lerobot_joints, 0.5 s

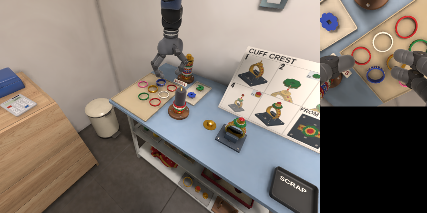R joints 120 4 -111 91 -71 30 56, 743 153 136, 0 0 -100, -50 86 0, 57, tips 0 -41 165, 15 39 167, -15 39 167. Torso joints 513. Camera 134 21 531, 68 20 -71, 28 -96 0
{"j1.pos": 120.0, "j2.pos": 3.7, "j3.pos": -111.1, "j4.pos": 90.5, "j5.pos": -71.0, "j6.pos": 29.7, "j7.pos": 56.0, "grip.pos": 38, "thumb_x.pos": 0.0, "thumb_y.pos": -40.6, "thumb_z.pos": 165.4, "index_x.pos": 15.2, "index_y.pos": 39.3, "index_z.pos": 166.6, "middle_x.pos": -15.2, "middle_y.pos": 38.9, "middle_z.pos": 166.7, "t1.pos": 513.3}

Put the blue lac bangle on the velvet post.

{"j1.pos": 112.5, "j2.pos": -4.2, "j3.pos": -113.3, "j4.pos": 73.6, "j5.pos": -71.6, "j6.pos": 28.3, "j7.pos": 63.3, "grip.pos": 38, "thumb_x.pos": 0.0, "thumb_y.pos": -40.6, "thumb_z.pos": 165.4, "index_x.pos": 15.2, "index_y.pos": 39.4, "index_z.pos": 166.5, "middle_x.pos": -15.2, "middle_y.pos": 38.4, "middle_z.pos": 167.3, "t1.pos": 513.3}
